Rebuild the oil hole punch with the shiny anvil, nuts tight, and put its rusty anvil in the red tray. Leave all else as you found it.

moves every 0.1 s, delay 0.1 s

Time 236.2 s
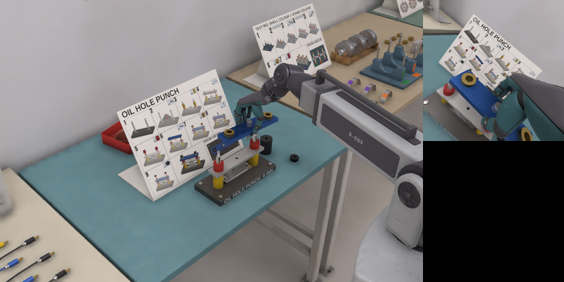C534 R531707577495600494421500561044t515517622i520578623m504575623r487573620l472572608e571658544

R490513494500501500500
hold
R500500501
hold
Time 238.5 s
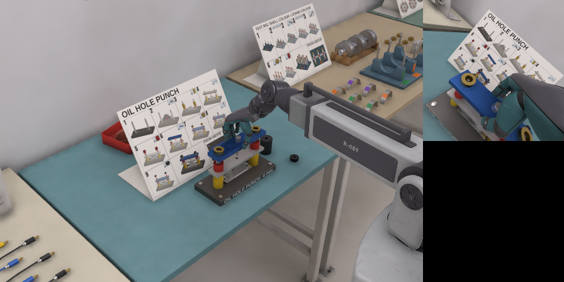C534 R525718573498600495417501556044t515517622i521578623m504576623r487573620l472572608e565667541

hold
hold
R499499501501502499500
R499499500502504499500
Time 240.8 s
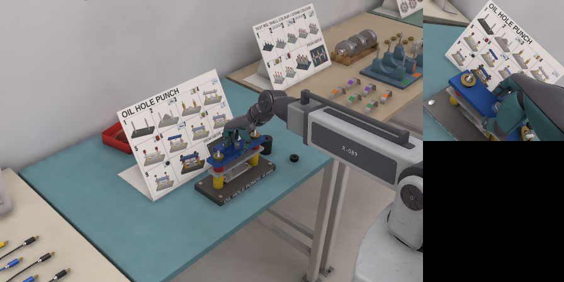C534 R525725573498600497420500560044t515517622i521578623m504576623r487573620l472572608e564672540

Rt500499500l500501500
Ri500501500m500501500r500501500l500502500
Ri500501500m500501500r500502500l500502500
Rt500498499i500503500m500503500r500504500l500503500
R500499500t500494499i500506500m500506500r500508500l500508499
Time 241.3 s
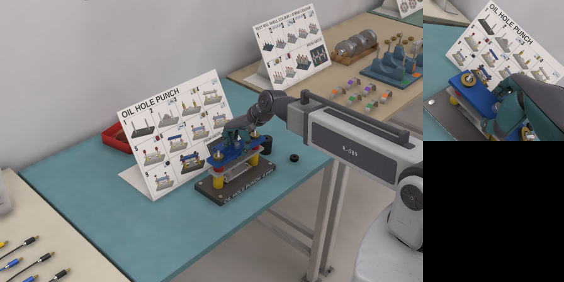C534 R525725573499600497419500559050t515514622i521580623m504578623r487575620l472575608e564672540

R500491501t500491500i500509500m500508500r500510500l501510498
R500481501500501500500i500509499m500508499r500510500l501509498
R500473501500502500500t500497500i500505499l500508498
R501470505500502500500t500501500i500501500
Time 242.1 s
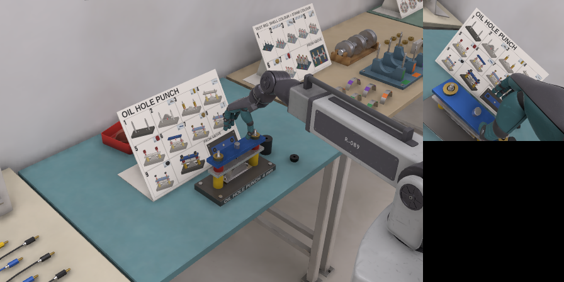C534 R527711581498600498422500563067t515507622i521589622m504588623r487588620l472589604e565661546

R514500553501505500500
R515500553501505500500
R515500554501505500500
R515500554501505500500
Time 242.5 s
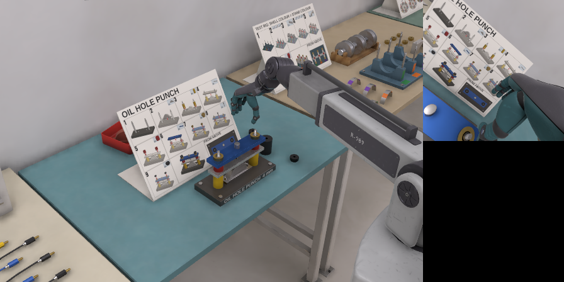C534 R533711603499600498427501568067t515507622i521588622m504588623r487588620l472589604e567661565

R514502553501505499500
R514504553501506499500
R514511551501506500500
R513519548501506500500
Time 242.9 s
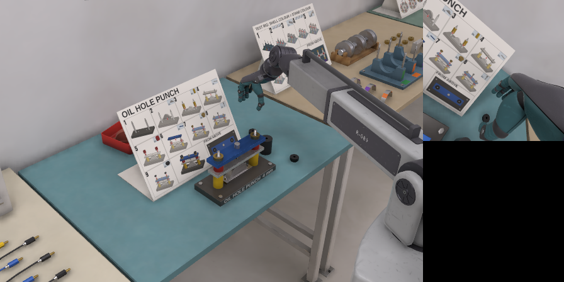C534 R540712628499600498433501574067t515507622i521588622m504588623r487588620l472589604e571662590

R510532537501506499500
R507543525502506499500
R503549512502506499500
R500549503501505500500
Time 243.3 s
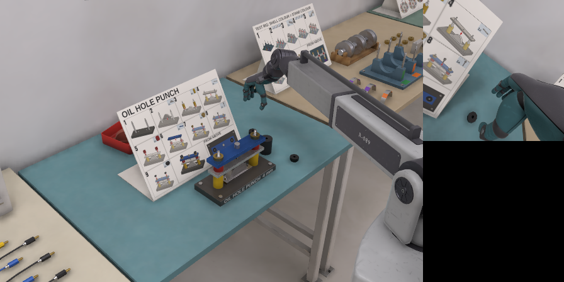C534 R544726642500600499440500580067t515507622i521588622m504588623r487588620l472589604e572676599

R499541499501503500500
R500532498501502500500
R500517499
hold
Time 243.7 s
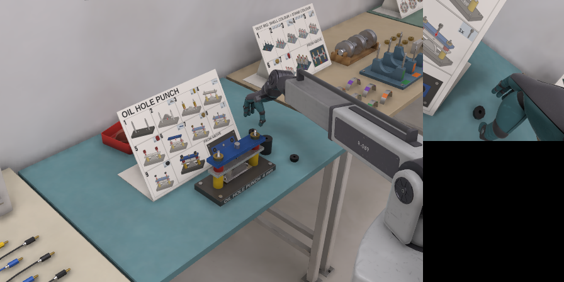C534 R544742642499600500443500582067t515507622i521588622m504588623r487588620l472589604e571688598

hold
R499500499
hold
hold
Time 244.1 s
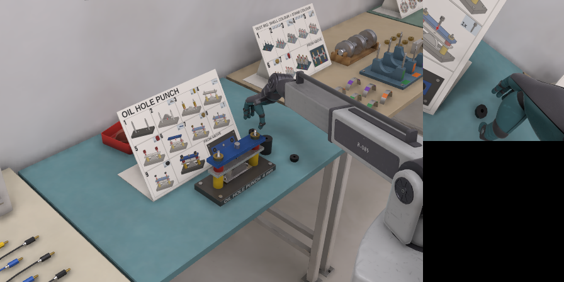C534 R544742642499600500443500582067t515507622i521588622m504588623r487588620l472589604e571688598

hold
R499500500
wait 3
Ri500501500
Rt500496501i501504500m500503501r500494499l500499500
Rt500490501i502510498m501508501r500479495l501485503
Rt500486500i502512497m502513500r502455480l505464497
Rt500488499i502510497m502513499r504453463l508451478
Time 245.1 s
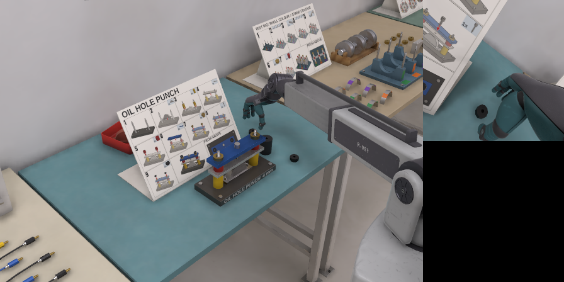C534 R544742642499600500443500582080t515500623i522596621m505594624r487573617l473579606e571688598

Rr503469467l507462469
Rr502488479l504483474
Rl503495487
Rr500499497l502498495
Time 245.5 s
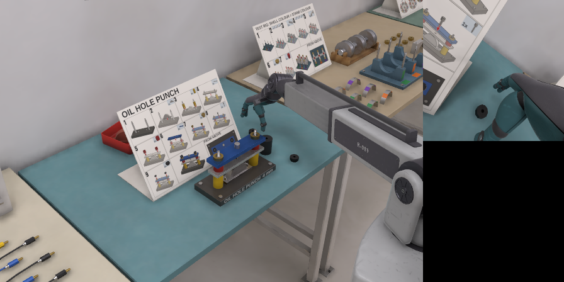C534 R544742642499600500443500582093t515491622i524603619m506604622r491532581l480535579e571688598

R499505500500501499500t500505500i500497501m500495500l502498495
R499512499t500508500i500494502m500492500
R499518499500502500500t500510500i500491502m500489500
R499520500t500511500i500490502m500489500
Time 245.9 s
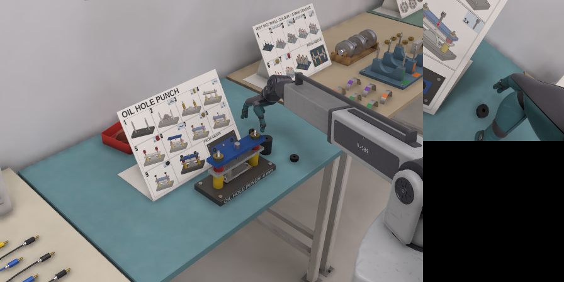C534 R544744642500600500444500583090t515495622i524600620m506600622r491531578l481532572e570690598

R499518500t500511500i500491502m500489500
R499515500t500511500i500492501m500489500
R499509500t500509500i500491500m500489500
R500504500t500507500i500490500m500489500
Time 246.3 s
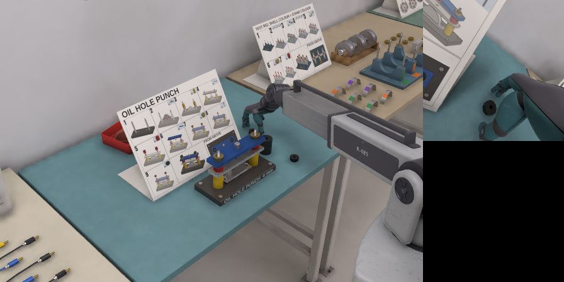C534 R544752642500600500445500583064t515508622i524588623m506586623r491531578l481532571e570696597

Rt500505500i500490500m500495500
Rt500505500m500496500
Rt500506500i500495500m500497500
Rt500500499m500497500r500500499l501500499
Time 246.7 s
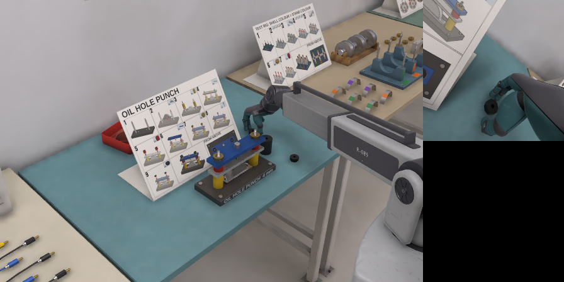C534 R544753642500600500445500583045t515517622i524576623m506576623r491531578l481532571e570697597

Rt501512497i499491499m500490498r500499496l501500497
Rt500498500i500499500m500499500r500500499l501501500
Rt500499501m500502501r500500501
Rt499499501i500501500m500502501
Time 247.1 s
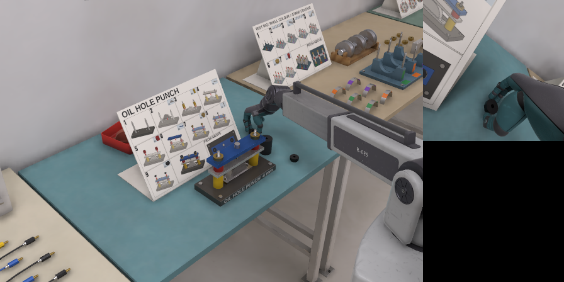C534 R544753642500600500445500583031t516524621i523570622m506569622r491531576l482532569e570697597

Rt500504500i500497500m500496500
R499500500500499500500t500505500m500495500
Rt500505500i500497500m500495500
Rt500504500i500497500m500496500
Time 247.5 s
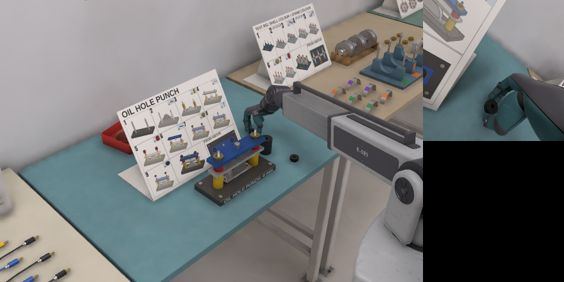C534 R544753642500600500444500583030t515524622i524570623m506569623r491531578l482532570e570697598

Rt500499500i500497500m500501500
Ri500497500m500501500
Ri500497500
Ri500496500
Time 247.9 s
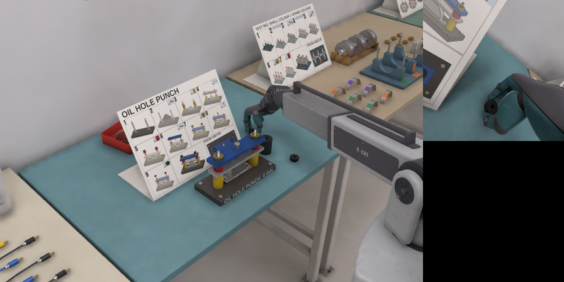C534 R544753642500600500444500583029t515524622i524566623m506568623r491531578l482532570e570697598

Rt500507499i500499500m500496499r500500498l501500499
Rt501511497i499497499m500494498r500499496l501499496
Rt501508498i499498499m500496499r500499496l502499496
Rt501508498i499497499r500499496l502499496
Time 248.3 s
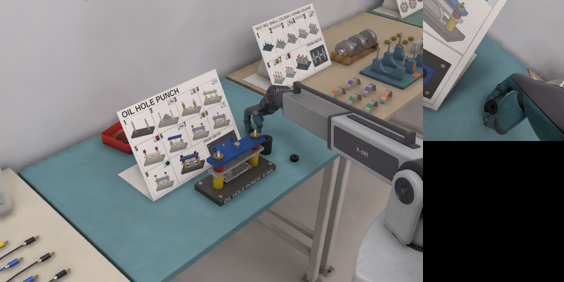C534 R544753642500600500444500583026t515525622i524565623m506567623r491531577l482532569e570697598

Ri499496499m500496498r500499496l502500496
Rt500508498i500495499m500495498r500499496l501499496
R500497500r500499496l501499496
R500490500500499500500r500499496l501499496
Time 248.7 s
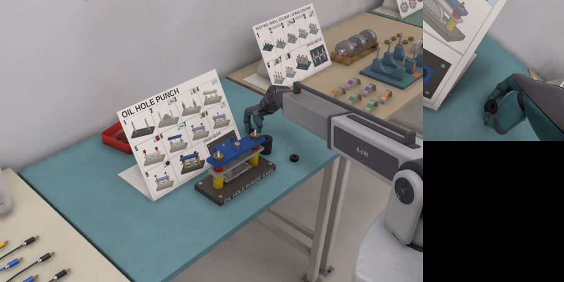C534 R544753642500600500444500583025t515526621i523565623m506567622r492530572l483531563e570697598

R500480500500496500500t501509498i499496499r500499496
R499469501500489500500r500499496l500500498
R499460501500483500500t501510498r500500496
R500453501500480500500t501512497i499495499m500494498r500500496l500501499
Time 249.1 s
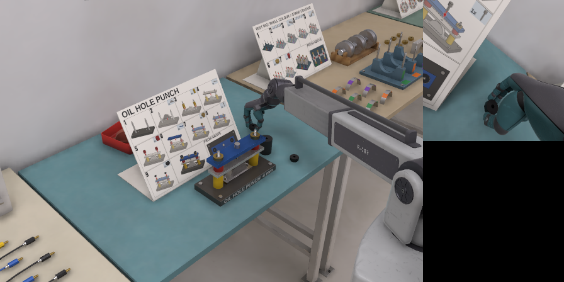C534 R544743642500600500436500577025t515526622i524565622m506567622r492528568l483530558e572687600

R500449499499477500500t501513497i499494499l500501499
R500448496499475500500r500500497
R499450489500472500500r500500497
R499455478500470501500m499493498
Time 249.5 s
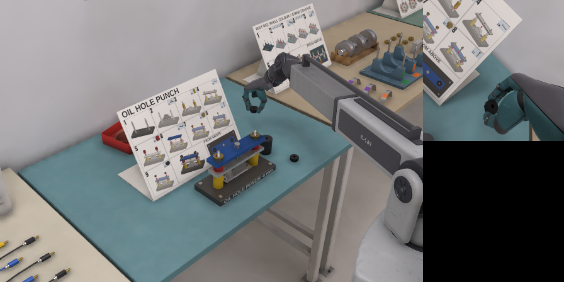C534 R544722640500600500414500551025t515526622i523565623m506567622r492528565l483531557e576669606

R498463467499469501500
R497473458499469500500
R497484451499471500500
R497492448499473500500
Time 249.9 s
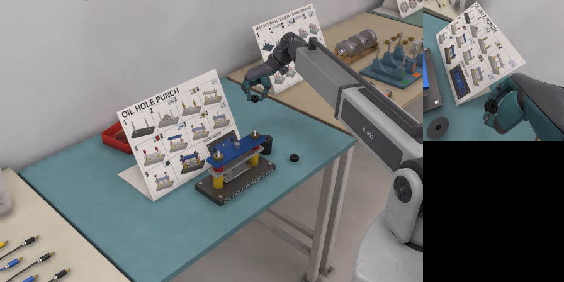C534 R543709626500600501401500510025t515526622i523565623m506567623r492528564l483531556e578658601

R497497447499475500500
R496500448499476500500
R496501448499476500500
R497502450499477500500
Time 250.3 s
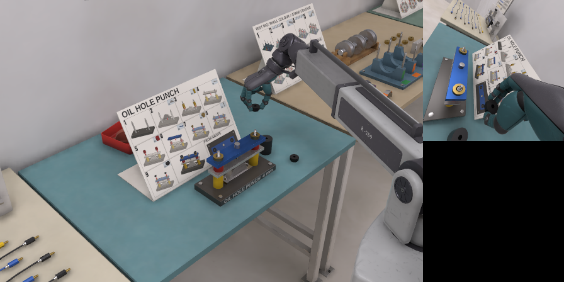C534 R542707607500600501402500479025t515526622i523565623m506567623r492528564l483531556e576658592

R498504457498480499500
R498510472498485499500
R498513486499491500500
R499509495499496500500
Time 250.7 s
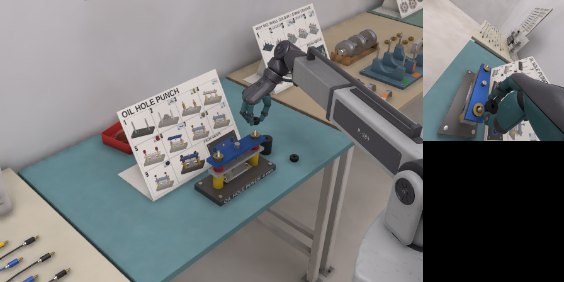C534 R541710589500600500413500451025t515526622i523565623m506567623r492528564l483531556e572661582

hold
hold
R501503501
R502505501
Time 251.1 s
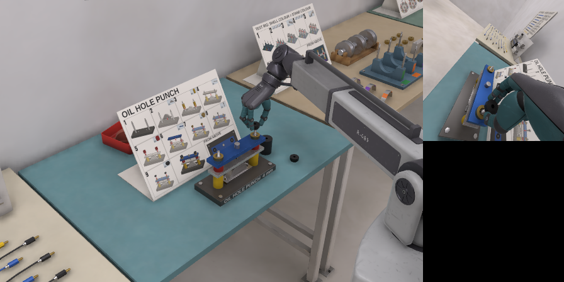C534 R541711588500600500414500450025t515526622i523565623m506567623r492528564l483531556e572662582

R501505500
R500504500
R500503500
R500503501
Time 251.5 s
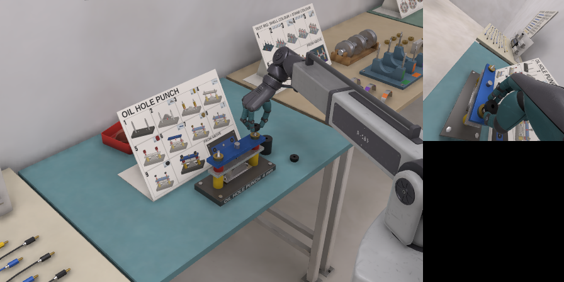C534 R542713588500600500414500450025t515526622i523565623m506567623r492528564l483531556e572663582

R499503500
R499503500
hold
hold
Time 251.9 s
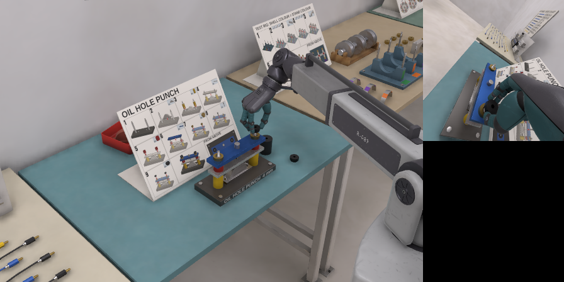C534 R542715588500600500413500450025t515526622i523565623m506566623r492528564l483531556e572664582

hold
R500503501t502519494i499491498m500491497r500501499l501500501
R500506501t502523492i499489497m500489496
R499506500t502524492i499487497m500487496
R499505500500503500500
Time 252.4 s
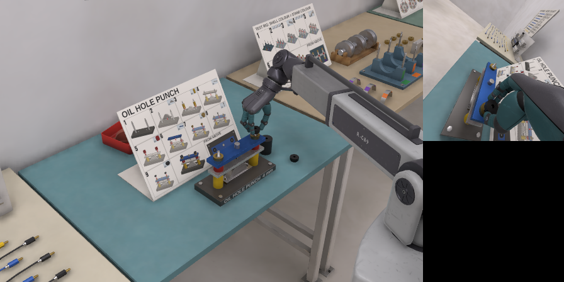C534 R542716589500600500413500450024t515527622i524565623m506566623r492529564l483531556e573665583

R498503499500522500500t503524491
R498503499500543499500m500488495
R498503498500554500500
R498503499500556500500
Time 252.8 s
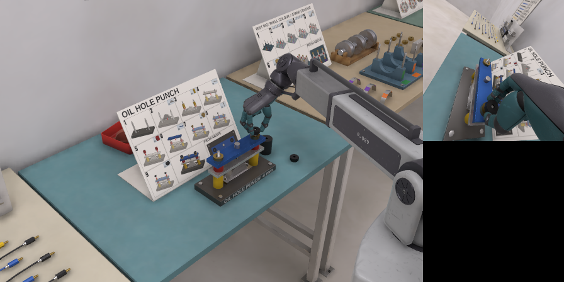C534 R541717588500600500403500478022t514527622i524562622m506565623r492529564l483531557e576666575

R498503500500556500500i498492497
R498503500501556499500
R499503500501556499500
R499502500501556500500t506523492i498491498m499486495
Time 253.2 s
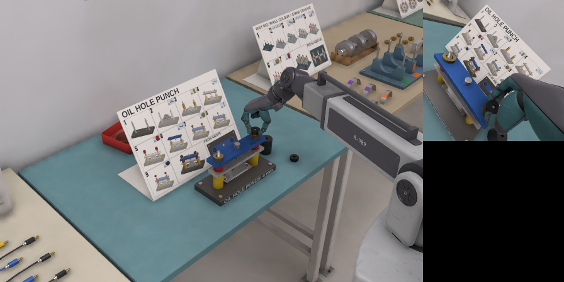C534 R541717588500600499416501554021t513528621i524562622m507567623r492529564l483531557e576666554

R499503500500556500500
R499503500500552499500
R499502500501534499500t505520493i498488497m499484494
R500502499501514499500
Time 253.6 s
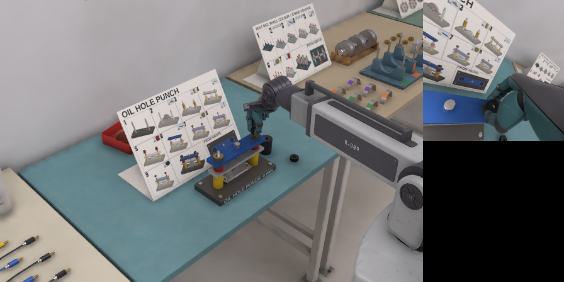C534 R540717589499600500485500599021t515530621i524564623m506568623r492529564l483531557e562666541

R500502499
hold
R500503499t502515495i498491498m500488496
Rt501505499i499497500m500496499r500500499
R500503499499499500500t500499500i500501500m500501500r500500499l499500500
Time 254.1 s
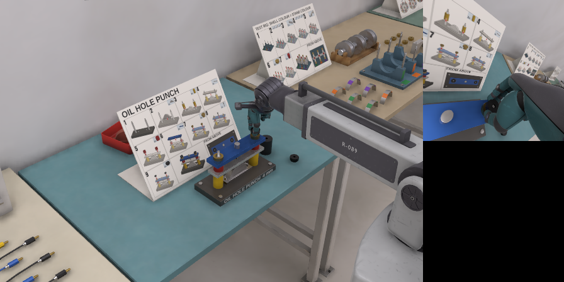C534 R540717589500600501490499600021t515530621i524564623m506568623r492529564l483531557e561666541

Rr499500500l499500500
R500502501t500499500i500500499m500500499r499500500l501500500
R500499509t500499500i500500499m500500499r501500500l501500500
R499497517500501500500t500497500i500502499m500502500r501500500
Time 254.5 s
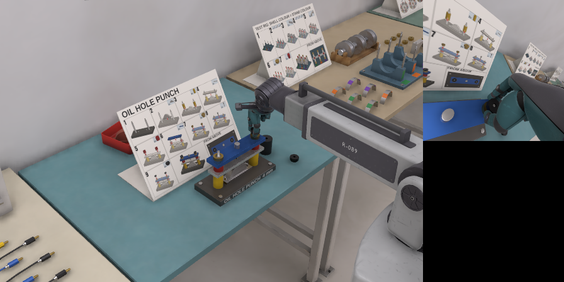C534 R541717589500600500490500599025t516528622i524566623m506570623r492529565l483531556e561666542

R493498516500500500500t499495499i500507499m500505500r500500503l500500502
R487500511500498500500m500503500r499501506l500500508
R486500510500496500500t500508498l500499508
R489500512500496500500t500510498m501500500l500501508
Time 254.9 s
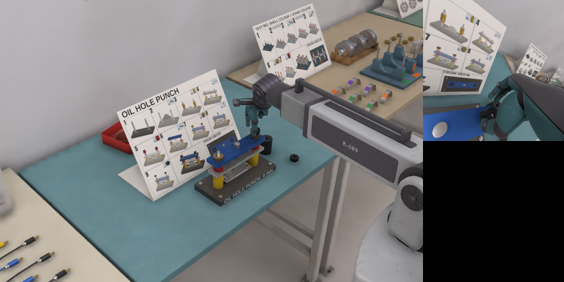C534 R537717594500600500488500599043t515515622i524572622m506574623r492530569l483531561e558666547

R495500514500496500500t499510499i499500501r499501503
R501500515500495500500t498510499r499501503l500501503
R507500513500495500500r500501503l500501502
R512501510500496500500t497503500r500501503l500501502
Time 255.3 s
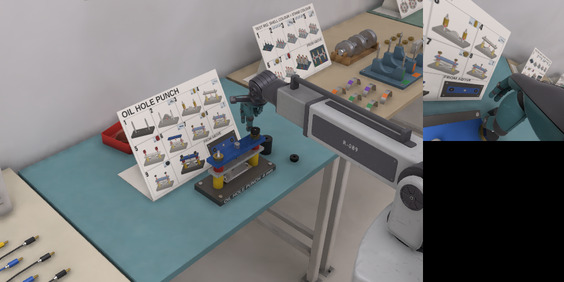C534 R536717599500600500482500598033t517525621i524573623m507574623r491531574l482531566e559665552

R514501504500496500500l500501502
R514501500501496500500t499497501r500500502l500501502
R512501495501496500500t498494501
R509501490500496500500t499493501l500500502
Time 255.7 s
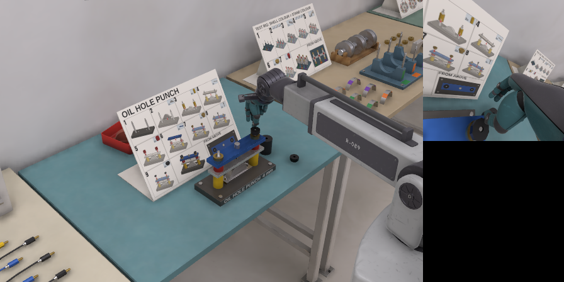C534 R541717601500600500477500597029t515529621i523573623m507574623r491532577l482532568e563665553

R503500487500496500500t499492501
R498500486500496500500t501490502
R491501486500496500500t503489502
R486501488499496500500t506489502
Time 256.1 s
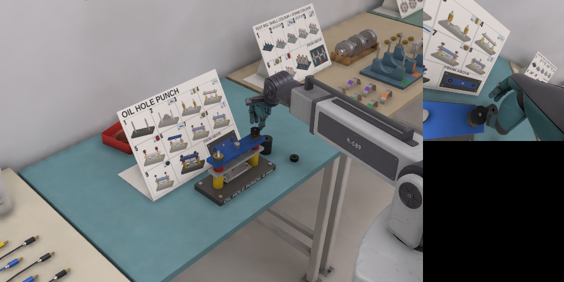C534 R543717596500600500472500596031t510527621i523573623m507574623r491532578l481532570e567665549

R481501492499496500500t510492502
R479500498500496500500t514499501
R481500504500497501500t513506500
R485501509500497501500t508510499
